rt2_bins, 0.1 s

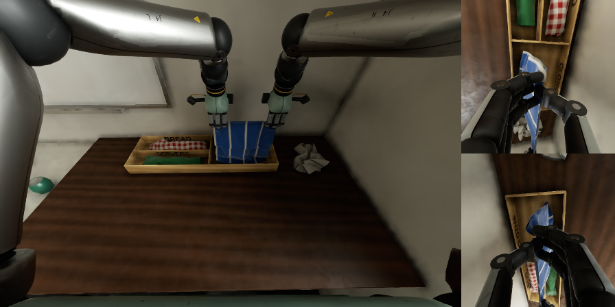R 649 -161 265, 24 1 -97, -97 -2 -24, 0, tips 0 -3 143, 23 0 143, 0 13 148, -23 4 145. L 648 46 263, 24 0 -97, 97 1 24, 0, tips 0 4 142, 23 -1 143, 0 -13 148, -23 -3 145. Base. Head 0 46. Camera 136 -1 616, 69 0 -72, 0 -100 0

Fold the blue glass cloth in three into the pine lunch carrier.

0 133 128 126 128 127 128 255 128 128 128 128 128 128 128 128 128 128 128 128 133 128 126 128 126 128 255 128 128 128 128 128 128 128 128 128 128 128 128 128 128 128 128 128
